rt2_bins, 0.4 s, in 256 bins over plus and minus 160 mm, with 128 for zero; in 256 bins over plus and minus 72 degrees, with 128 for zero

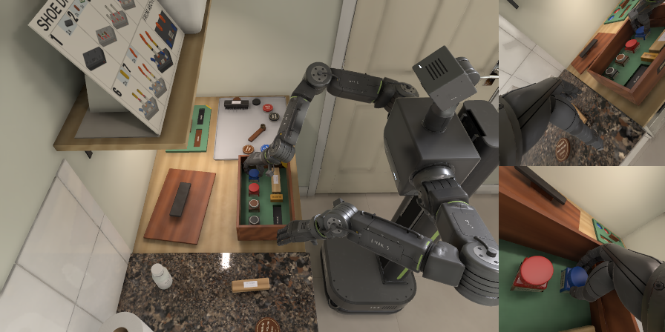R 600 -64 55, 5 -2 -100, 89 -45 5, 33, tips 11 17 104, 20 62 105, 5 63 106, -9 36 47, -18 35 43. L 468 285 190, 0 0 -100, -97 25 0, 81, tips 13 10 103, 18 -89 104, 3 -90 105, -11 -90 102, -24 -88 86. Base. Camera 576 732 1088, 3 -63 -78, -100 -1 -3

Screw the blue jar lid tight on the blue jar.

0 128 127 129 126 126 128 139 122 116 130 129 136 129 128 137 130 128 128 128 128 128 128 128 128 128 128 128 128 0 128 128 128 128 128 128 128 128 128 128 128 128 128 128 128 128 128 128
